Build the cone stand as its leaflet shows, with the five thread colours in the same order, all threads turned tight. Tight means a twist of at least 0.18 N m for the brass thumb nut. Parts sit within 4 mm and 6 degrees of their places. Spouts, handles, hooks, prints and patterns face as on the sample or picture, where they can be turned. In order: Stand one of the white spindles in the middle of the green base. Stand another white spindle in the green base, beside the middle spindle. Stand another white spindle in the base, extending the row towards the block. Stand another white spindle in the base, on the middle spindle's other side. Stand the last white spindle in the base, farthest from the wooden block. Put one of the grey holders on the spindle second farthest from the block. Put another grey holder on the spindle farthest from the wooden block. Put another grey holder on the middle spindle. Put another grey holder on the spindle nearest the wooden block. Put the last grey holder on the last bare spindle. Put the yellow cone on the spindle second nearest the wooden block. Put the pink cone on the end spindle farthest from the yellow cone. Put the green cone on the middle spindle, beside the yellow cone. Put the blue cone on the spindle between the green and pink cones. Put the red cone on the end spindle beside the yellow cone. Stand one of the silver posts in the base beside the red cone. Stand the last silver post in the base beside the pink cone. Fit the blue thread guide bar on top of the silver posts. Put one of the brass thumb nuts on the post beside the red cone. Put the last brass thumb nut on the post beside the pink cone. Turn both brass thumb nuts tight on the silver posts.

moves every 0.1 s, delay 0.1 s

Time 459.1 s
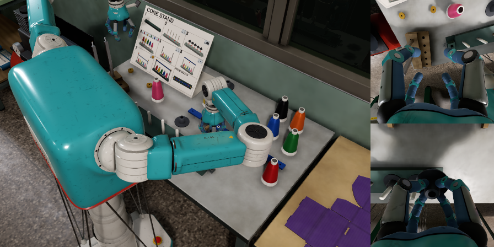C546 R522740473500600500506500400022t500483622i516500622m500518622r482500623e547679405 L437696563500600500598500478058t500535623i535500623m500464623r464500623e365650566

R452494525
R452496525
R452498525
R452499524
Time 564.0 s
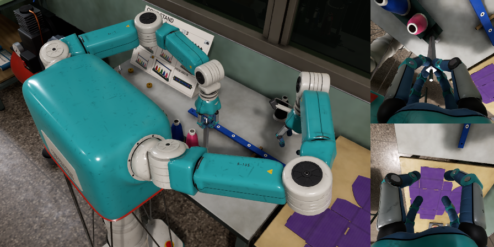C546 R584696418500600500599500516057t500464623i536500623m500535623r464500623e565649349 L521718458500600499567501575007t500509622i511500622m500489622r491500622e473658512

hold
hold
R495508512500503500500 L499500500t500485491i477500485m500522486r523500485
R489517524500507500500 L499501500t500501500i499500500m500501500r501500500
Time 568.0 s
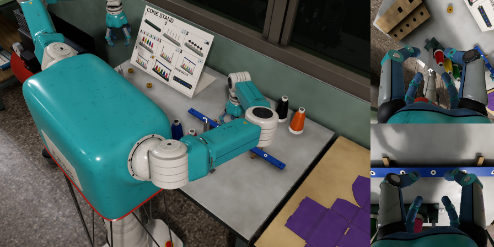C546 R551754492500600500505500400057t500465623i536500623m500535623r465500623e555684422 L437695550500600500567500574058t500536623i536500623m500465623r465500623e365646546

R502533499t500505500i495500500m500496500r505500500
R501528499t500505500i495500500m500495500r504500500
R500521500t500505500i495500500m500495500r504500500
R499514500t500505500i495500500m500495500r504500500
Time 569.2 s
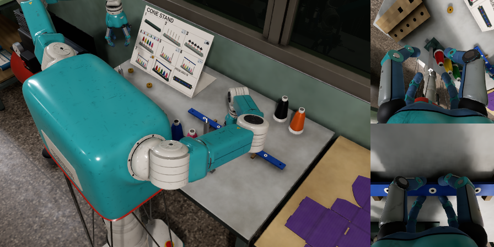C546 R552771492500600500505500400033t500478622i522500622m500525622r475500622e551693424 L437695550500600500567500574058t500536623i536500623m500465623r465500623e365646546

R499484500t500529481i462500472m500460471r539500472
R498472500
R497463499i463500472
R494454499
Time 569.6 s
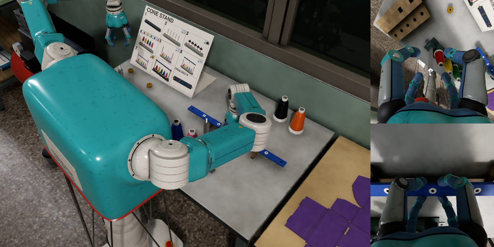C546 R552763492500600500505500400032t500479622i521500622m500524622r476500622e554687423 L437695550500600500567500574058t500536623i536500623m500465623r465500623e365646546

R490449498
R484448498
R479450497
R474454496
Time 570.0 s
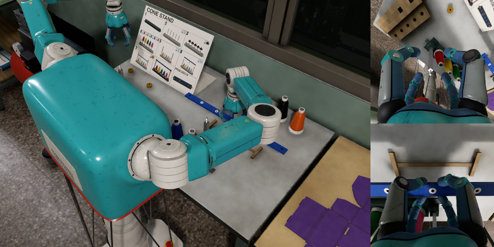C546 R547742491500600500505500400032t500479622i521500622m500524622r476500622e558675421 L437695550500600500567500574058t500536623i536500623m500465623r465500623e365646546

R469457495
R465459495
R463460495
R461464498
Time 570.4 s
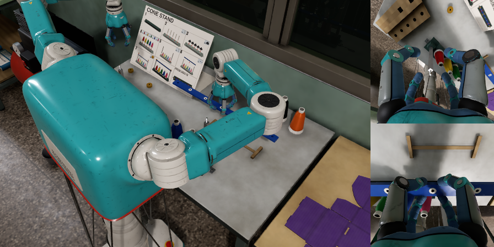C546 R533724489500600500505500400032t500479622i521500622m500524622r476500622e558665422 L437695550500600500567500574058t500536623i536500623m500465623r465500623e365646546

R459467502
R457469504
R456470505
R455471506
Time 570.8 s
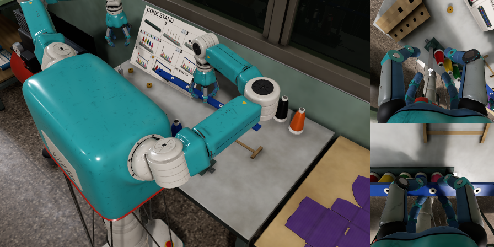C546 R515710490500600500505500400032t500479622i521500622m500524622r476500622e551658430 L437695550500600500567500574058t500536623i536500623m500465623r465500623e365646546

R455471506
R455472506
R456473506500501499500
R458474506
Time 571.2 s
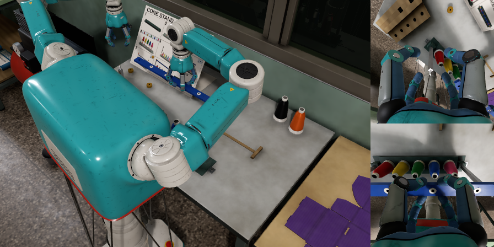C546 R495698493500600500505500400032t500479622i521500622m500524622r476500622e539650439 L437695550500600500567500574058t500536623i536500623m500465623r465500623e365646546

R461477505500500500500
R470485503
R480493502
R490497501
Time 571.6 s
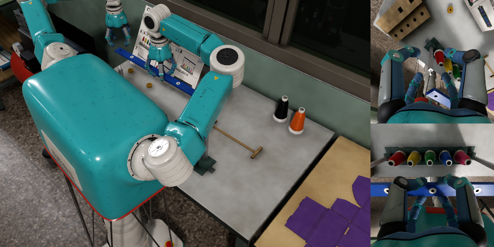C546 R480691495500600500505500400032t500479622i521500622m500524622r476500622e529646444 L437695550500600500567500574058t500536623i536500623m500465623r465500623e365646546

hold
hold
hold
R501511499
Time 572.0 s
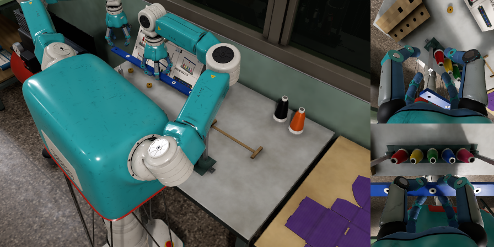C546 R479691495500600500505500400032t500479622i521500622m500524622r476500622e529646444 L437695550500600500567500574058t500536623i536500623m500465623r465500623e365646546

R502523499500499501500
R501524499
R500519499
R499514499
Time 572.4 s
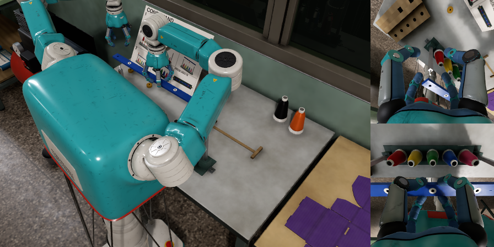C546 R479701495499600500506500400032t500479622i521500622m500524622r476500622e531652445 L438695550500600500567500574058t500536623i536500623m500465623r465500623e365646546

R499510499
R499504499
R500500499
hold
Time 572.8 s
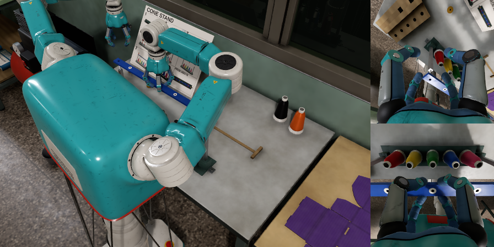C546 R479704495499600500506500400032t500479622i521500622m500524622r476500622e531653445 L437695550500600500567500574058t500536623i536500623m500465623r465500623e365646546

hold
R499500499t500528482i463500473m499460471
R498501499m499460471
R498501499m499460471
R499500499m499460471
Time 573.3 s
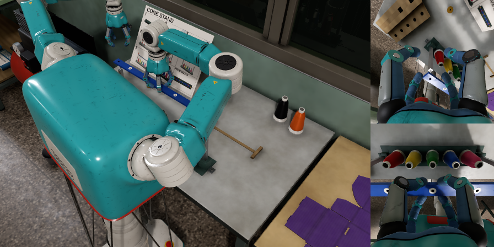C546 R479705495499600500506500400032t500479622i521500622m500524622r476500622e531654445 L437695550500600500567500574058t500536623i536500623m500465623r465500623e365646546

Rm499460471
Rm499460471
Rm499460471
Rm498460471
Rm498460471
R500501499m498460471
R500503499m498460471
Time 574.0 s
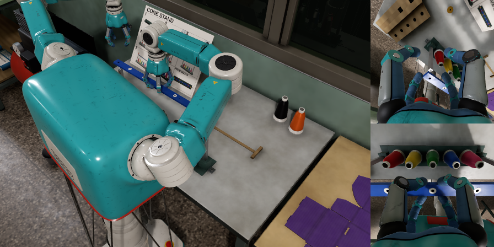C546 R479706495499600500506500400032t500479622i521500622m500524622r476500622e531654445 L437695550500600500567500574058t500536623i536500623m500465623r465500623e365646546

R499504500m498460471
R499503500m498460471
R499503499m498460471
R500503499m498460471
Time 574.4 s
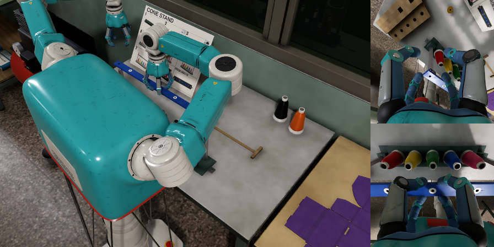C546 R479708495499600500506500400032t500479622i521500622m500524622r476500622e532656445 L437695550500600500567500574058t500536623i536500623m500465623r465500623e365646546

R500504499m498460471
R499504499m498460471
R499504499m498460471
R499504500m498460471
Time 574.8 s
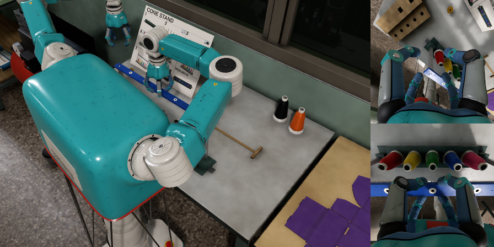C546 R479711495499600500506500400032t500479622i521500622m500524622r476500622e532657445 L437695550500600500567500574058t500536623i536500623m500465623r465500623e365646546

R500504500m498460471
R500503499m498460471
R500503499m498460471
R499498499m498460471
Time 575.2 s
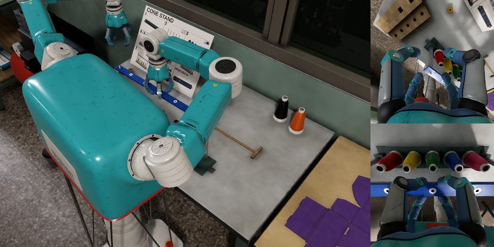C546 R479713495499600500506500400032t500479622i521500622m500524622r476500622e532658445 L437695550500600500567500574058t500536623i536500623m500465623r465500623e365646546

Rm498460471
Rm498460471
R500498500m498460471
Rm498460471
Rm498460471
R499499499t500517492i477500488m498475488r525500488 L499504504500499500500t500496500i496500500m500504500r504500500
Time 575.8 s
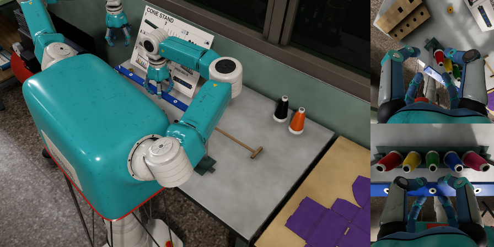C546 R479713495499600500506500400032t500479622i521500622m500524622r476500622e532658445 L437695550500600500567500574058t500536623i536500623m500465623r465500623e365646546

R499500499t500502499i497500499m500497499r503500499 L499514513500498500500
Rt500499500i501500500m500501500r499500500 L498525523500494500500t500495500i496500500r504500500
Rt500498500i502500500m500502500r498500500 L498533530500489500500t500498500i497500500m500503500r503500500
R500499500t500497500i502500500m500502500r498500500 L498536533500485500500t500489496i484500495m500516495r516500495
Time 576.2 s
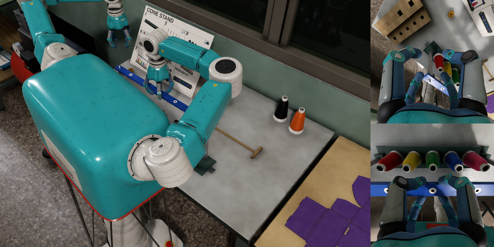C546 R479712495499600500506500400037t500476622i524500622m500527623r473500622e532658445 L437703557500600500562500579049t500531623i532500623m500468623r468500623e365649548

Rt500492500i508500500m500506500r494500500 L498537533500484500500t500498500i497500500m500503500r503500500
R500493499t500488500i512500500m500510500r489500500 L497537533501484500500t500490497i487500496m500513496r513500496
R502482497i511500500m500509500 L497537534501484499500t500505502i506500502m500494502r494500502
R508476491t500495500i506500500m500504500r496500500 L497537534500484499500i506500502m500494502
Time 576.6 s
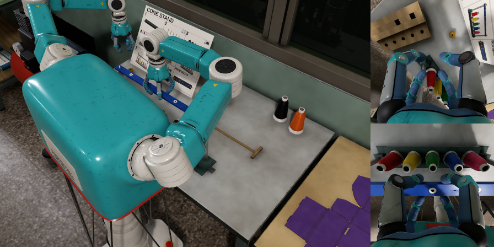C546 R479711495499600500506500400054t500467623i532500622m500534623r466500623e532656445 L436720572500600500541500591031t500523621i522500620m500479620r478500621e368656551

R518481482 L497537533500484500500
R527486473 L498537533501484500500
R534489465 L498537533501483500500
R538490462 L497537533500484500500
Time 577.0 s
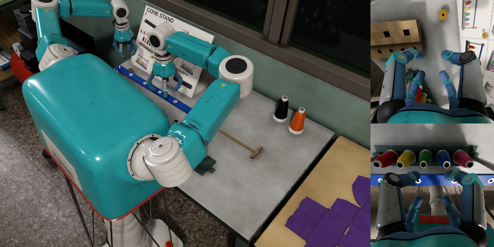C546 R489703486499600500506500400059t500464623i536500622m500536623r463500623e545652435 L435737587500600500518500598045t500530623i529500623m500471623r471500623e375665554

R539491461 L497536533500485500500
R538493461 L497533531501487500500
R538494461 L497527526501491500500
R538494460 L498518517
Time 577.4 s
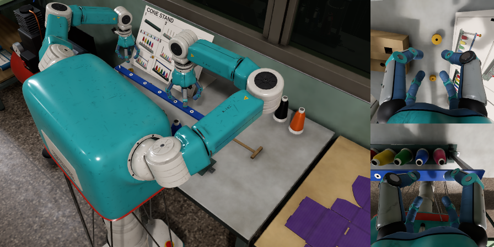C546 R506700469499600500506500400059t500464623i536500622m500536623r464500623e560652417 L434753602500600499497501600046t500530623i529500623m500471623r471500623e384676556

R538495459 L499508507
R537496460
R536497459 L499498500
R536499459
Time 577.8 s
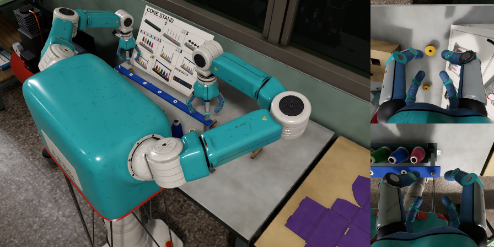C546 R523699452500600500506500400059t500464623i536500622m500536623r464500623e569653393 L433757605500600500495500600046t500530623i529500623m500471623r471500623e386678557

R535501458
R534501457
R533501457
R533500456
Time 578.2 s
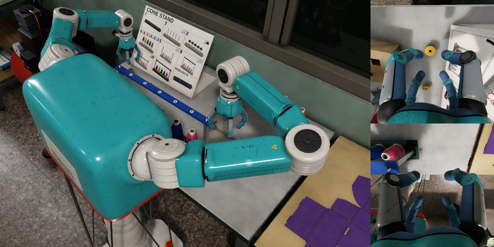C546 R539700433500600500506500400059t500464623i536500622m500536623r464500623e570653365 L433757605500600500495500600046t500530623i529500623m500471623r471500623e386678557

R532498456 L500499499500499500500
R532495456500500500500
R531491456
R529490459 L499498500
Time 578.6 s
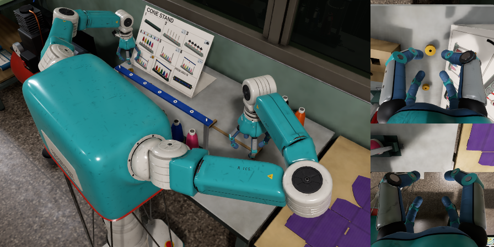C546 R554699414500600500506500400059t500464623i536500622m500536623r464500623e561649340 L433757605500600500494500600046t500530623i529500623m500471623r471500623e386678557

R524491465
R517493475
R508496489
hold
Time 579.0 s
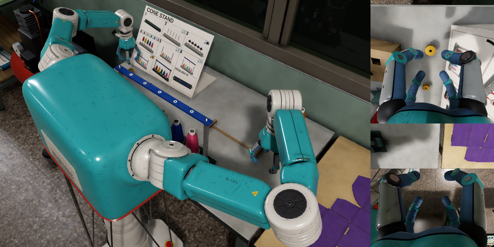C546 R563696401500600500506500400059t500464623i536500622m500536623r464500623e552645330 L433757605500600500494500600046t500530623i529500623m500471623r471500623e386678557

hold
hold
L498513498t500495500i495500500m500504500r504500500
L496528497e505510499
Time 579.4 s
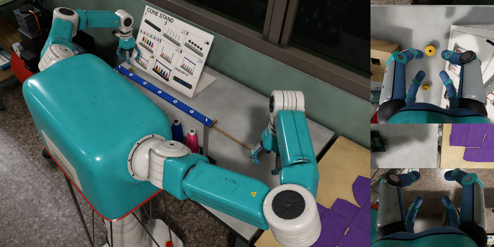C546 R563696401500600500506500400059t500464623i536500622m500536623r464500623e553645330 L433757605500600500494500600046t500530623i529500623m500471623r471500623e386679557

L497531497t500495500m500504500e507514499
L499525499t500495500i495500500m500504500r504500500
L499520499t500495500i495500500m500504500r504500500
L499513499t500495500i495500500m500504500r504500500
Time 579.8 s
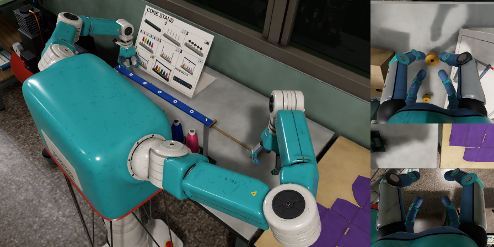C546 R563696401500600500506500400059t500464623i536500622m500536623r464500623e553645330 L432770604500600500494500600034t500523623i524500623m500476623r476500623e389685556

L500507500t500495500i495500500m500504500r504500500
Lt500495500i495500500m500504500r504500500
Lt500495500i495500500m500504500r504500500
Lt500497500i495500500m500505500r504500500
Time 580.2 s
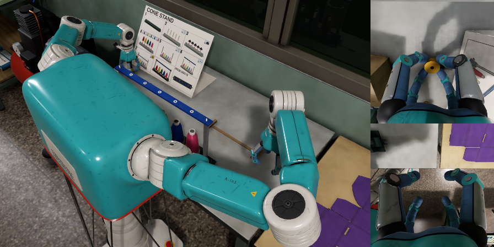C546 R563696401500600500506500400059t500464623i536500622m500536623r464500623e553645330 L432773604500600500494500600024t500517623i518500623m500480623r480500623e390686556

Lt500499500i498500500m500501500r501500500
Lt500488493i482500490m500518490r517500491
L499498499t500477484i468500476m500532477r531500478
L499494499t500470477i461500464m500540466r539500467
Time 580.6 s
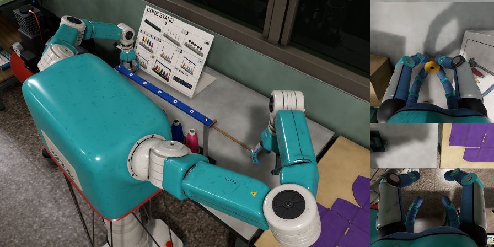C546 R563696401500600500506500400059t500464623i536500622m500536623r464500623e553645330 L432773604500600500494500600020t500515623i516500623m500482622r482500622e390686556

L499487499i462500466m500538468r538500469
L500479496t500472480i463500468r537500470
L501474490
L502468483
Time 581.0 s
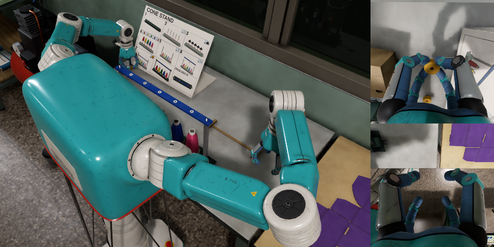C546 R563696401500600500506500400059t500464623i536500622m500536623r464500623e553645330 L432766602500600500494500600019t500514622i515500622m500482622r483500622e386681556

L503464476
L503465470
L503469467
L503474470
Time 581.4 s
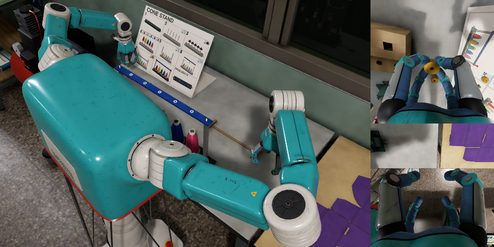C546 R563696401500600500506500400059t500464623i536500622m500536623r464500623e553645330 L434751590500600500494500600019t500514622i515500622m500482622r483500622e377670555

L502481477
L501489487
hold
hold
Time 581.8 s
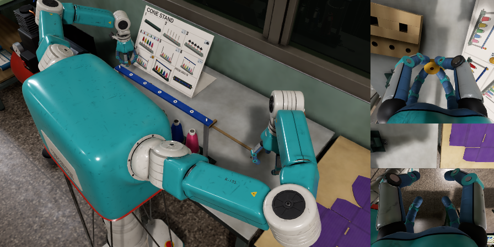C546 R563696401500600500506500400059t500464623i536500622m500536623r464500623e553645330 L435746583500600500494500600019t500514622i515500622m500482622r483500622e374667554

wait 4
L500499500
hold
hold
B499500499
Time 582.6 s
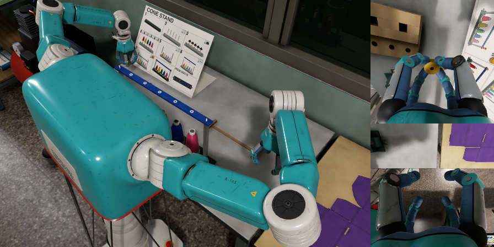C546 R563696401500600500506500400059t500464623i536500622m500536623r464500623e553645330 L435747584500600500494500600019t500514622i515500622m500482622r483500622e374667554

B490500491
B475501477
R496497495 L498496497 B462501463
L497496496501501499500 B456500458
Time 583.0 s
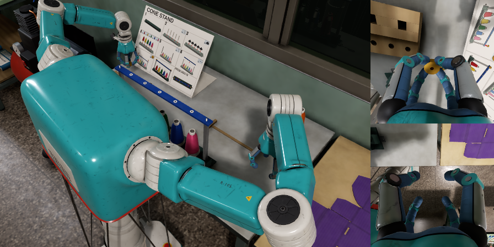C546 R557696392500600499501499400059t500464623i536500622m500536623r464500623e539645318 L437747580500600499499501600019t500514622i515500622m500482622r483500622e373667552

B458499457
L502500501500500500500 B467498460
B483498473
hold
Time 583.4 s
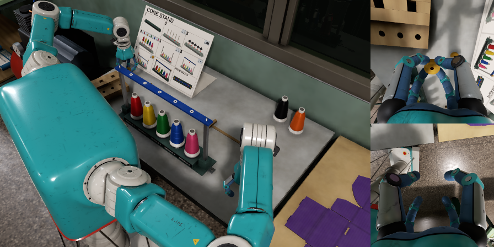C546 R540695370500600500493500400059t500464623i536500622m500536623r464500623e520645301 L438746568500600500508500600019t500514622i515500622m500482622r483500622e375667548

R502500503 L501501502
hold
hold
hold
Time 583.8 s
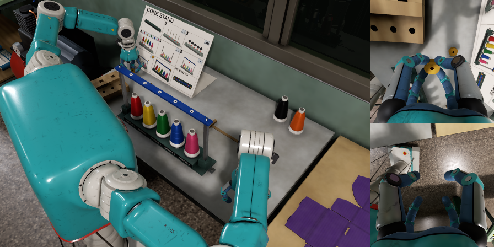C546 R540696369500600500491500400059t500464623i536500622m500536623r464500623e518645300 L441747568500600500510500600019t500514622i515500622m500482622r483500622e376667548

hold
hold
hold
hold
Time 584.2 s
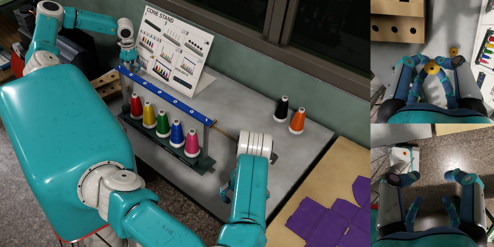C546 R540696369500600500491500400059t500464623i536500622m500536623r464500623e518645300 L441747568500600500510500600019t500514622i515500622m500482622r483500622e376667548

L499483494 B500500500
L499467488500499500500
L498455483500497500500
L497450481500496500500
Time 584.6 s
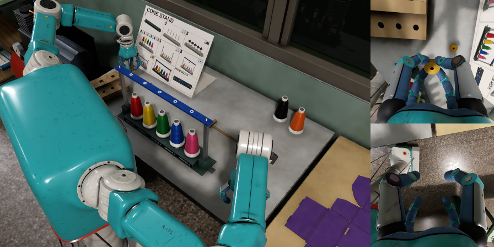C546 R540696369500600500491500400059t500464623i536500622m500536623r464500623e519645300 L440738565500600500508500600019t500514622i515500622m500482622r483500622e372661547

L497447480500496500500
L498447480500496500500
L498448479499496500500
L497449476499496500500
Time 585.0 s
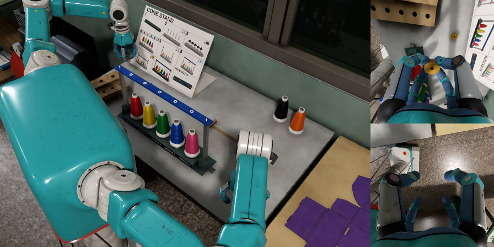C546 R540696368500600500491500400059t500464623i536500622m500536623r464500623e519645300 L440715556500600501502499600019t500514622i515500622m500482622r483500622e368652544

L497453472500497500500
L496459467500497500500
L495474463499496500500
L495491461499497500500
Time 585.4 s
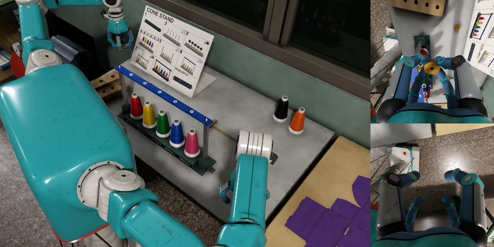C546 R540696368500600500491500400059t500464623i536500622m500536623r464500623e519645300 L438696543501600501497499600019t500514622i515500622m500482622r483500622e365647542

L496507467
L497515477500499500500
L499512488
hold
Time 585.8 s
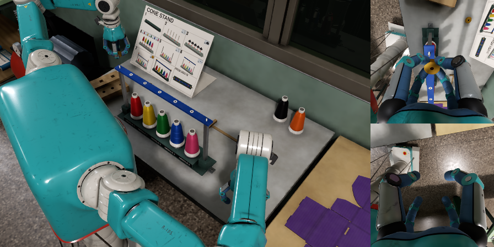C546 R540696368500600500491500400059t500464623i536500622m500536623r464500623e519645300 L437700531500600500494500600019t500514622i515500622m500482622r483500622e365647542

hold
hold
L499500500
L499502500
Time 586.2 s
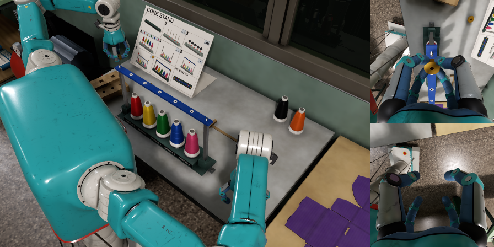C546 R540696368500600500491500400059t500464623i536500622m500536623r464500623e518645300 L437700531500600500494500600019t500514622i515500622m500482622r483500622e365647542

L499503500
L499504500
L499504500
L499504500
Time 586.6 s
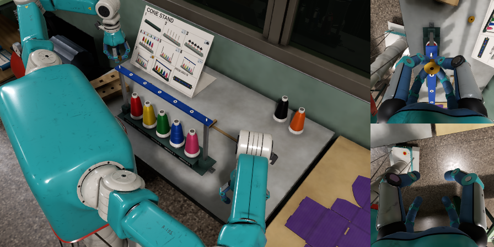C546 R540696368500600500491500400059t500464623i536500622m500536623r464500623e518645300 L437702531500600500494500600019t500514622i515500622m500482622r483500622e365648542

L499504500
L499504500
L499504500
L499504500
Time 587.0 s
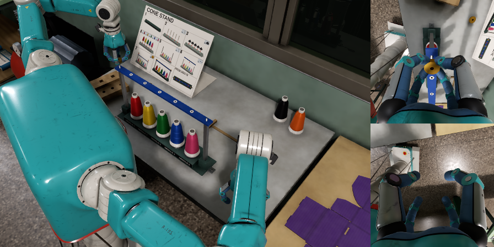C546 R540696368500600500491500400059t500464623i536500622m500536623r464500623e518645300 L437705531500600500494500600019t500514622i515500622m500482622r483500622e365648542

L500504500
L500504500
L500504500
L499504499
